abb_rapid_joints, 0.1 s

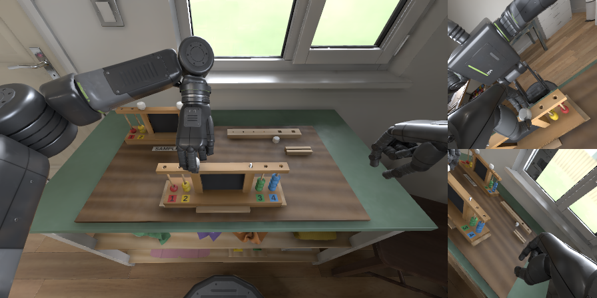R joints 140 92 -96 133 96 -83 27, 359 -329 224, 0 0 -100, 96 27 1, 5, tips 15 32 125, 16 61 125, 6 44 74, -10 40 66, -21 39 60. L joints 109 20 -86 83 134 -113 -108, 411 74 181, -1 0 -100, 100 -2 -1, 20, tips 16 -28 124, 24 -63 125, 6 -63 125, -10 -43 56, -22 -42 51. Torso joints 185. Base. Head 0 37. Camera 159 -2 488, 69 0 -72, 0 -100 0
T_ROB_R: MoveAbsJ [139.7,92.5,-95.6,132.7,96.2,-83.1,27.4], vmax, fine, tool0;
T_ROB_R: g_MoveTo 5.0;
T_ROB_R: Set_thumb [14.6,32.2,124.9];
T_ROB_R: Set_index [15.8,60.8,125.1];
T_ROB_R: Set_middle [6.2,43.7,74.3];
T_ROB_R: Set_ring [-9.9,40.2,66.3];
T_ROB_R: Set_little [-21.4,38.8,59.6];
T_ROB_L: MoveAbsJ [108.9,20.3,-86.5,83.0,134.2,-112.5,-107.7], vmax, fine, tool0;
T_ROB_L: g_MoveTo 19.9;
T_ROB_L: Set_thumb [15.8,-28.2,124.0];
T_ROB_L: Set_index [24.2,-63.0,124.9];
T_ROB_L: Set_middle [5.7,-63.2,125.1];
T_ROB_L: Set_ring [-10.0,-43.0,55.8];
T_ROB_L: Set_little [-21.9,-41.9,50.8];
Set_torso [185.3];
Set_base [0.0,0.0,0.0];
Set_head [-0.1,37.1];

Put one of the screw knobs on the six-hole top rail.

T_ROB_R: MoveAbsJ [140.0,92.4,-95.4,132.6,96.4,-83.3,27.4], vmax, fine, tool0;
T_ROB_R: Set_thumb [14.5,32.3,124.9];
T_ROB_R: Set_index [15.2,61.3,125.6];
T_ROB_R: Set_middle [6.1,43.6,74.0];
T_ROB_R: Set_ring [-9.9,40.2,66.4];
T_ROB_R: Set_little [-20.7,38.8,59.1];
T_ROB_L: MoveAbsJ [112.3,18.1,-90.6,82.7,134.6,-114.6,-116.2], vmax, fine, tool0;
T_ROB_L: g_MoveTo 5.3;
T_ROB_L: Set_thumb [14.8,-43.1,119.8];
T_ROB_L: Set_index [22.6,-54.4,122.2];
T_ROB_L: Set_middle [5.7,-57.2,122.7];
T_ROB_L: Set_ring [-10.1,-43.2,55.8];
T_ROB_L: Set_little [-21.6,-41.9,50.7];
Set_torso [184.0];
Set_base [0.1,-0.1,0.0];
